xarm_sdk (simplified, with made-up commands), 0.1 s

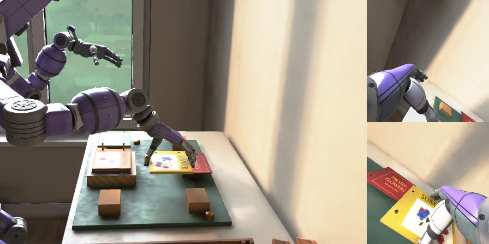R 590 -389 123, 3 -1 -100, 98 -18 3, 96, tips 16 -19 119, 21 114 120, 4 112 122, -13 112 119. L 504 267 309, 39 -80 -45, -90 -44 0, 96, tips 15 12 123, 21 -106 124, 4 -106 125, -13 -107 122. Base. Camera 262 -1482 625, 30 90 -31, 95 -30 5
right.set_servo_cartesian([590.3, -389.0, 123.2, 178.1, 0.3, 79.8])
right.set_gripper_position(850)
right.move_thumb(15.6, -19.0, 119.0)
right.move_index(21.1, 113.8, 119.9)
right.move_middle(3.8, 112.3, 121.6)
right.move_ring(-12.7, 112.4, 118.8)
left.set_servo_cartesian([504.2, 266.8, 309.3, 179.4, -63.5, -63.2])
left.set_gripper_position(850)
left.move_thumb(15.0, 12.0, 123.1)
left.move_index(21.1, -105.6, 124.2)
left.move_middle(4.0, -106.2, 125.3)
left.move_ring(-12.6, -106.9, 121.5)
base.move(0.0, 0.0, 0.0)

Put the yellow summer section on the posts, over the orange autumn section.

right.set_servo_cartesian([557.5, -348.3, 120.2, 178.5, 0.0, 79.9])
right.move_thumb(12.6, -6.0, 123.0)
right.move_index(21.1, 100.8, 124.9)
right.move_middle(4.8, 105.0, 123.3)
right.move_ring(-12.7, 109.4, 119.8)
left.set_servo_cartesian([504.2, 267.0, 309.3, 179.5, -63.5, -63.3])
base.move(0.0, -0.1, 0.0)
